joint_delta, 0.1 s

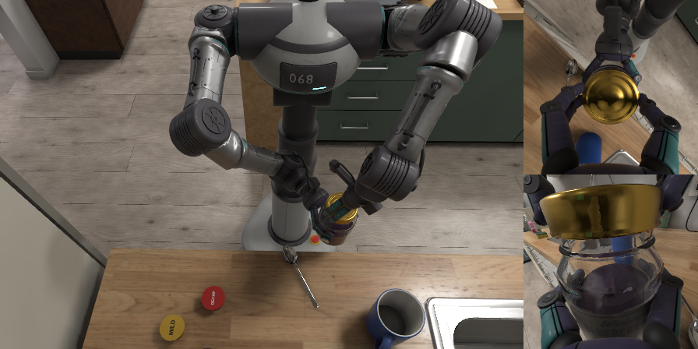R joints 88 7 43 108 147 -73 -135, 360 68 997, 76 64 -6, 65 -76 0, 58, tips 0 -35 95, 8 34 96, -8 34 96. L joints 129 4 27 82 -9 -62 -27, 352 60 1057, -23 -20 -95, -65 76 0, 53, tips 0 33 96, 8 -31 97, -8 -31 97. Torso joints 413. Camera 676 -61 1629, -57 -4 -82, -3 100 -3

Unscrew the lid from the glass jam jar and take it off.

R501500500503501496498485t500538489i500469494m500469494 L555503452591578617680485t500462487i500533490m500534490
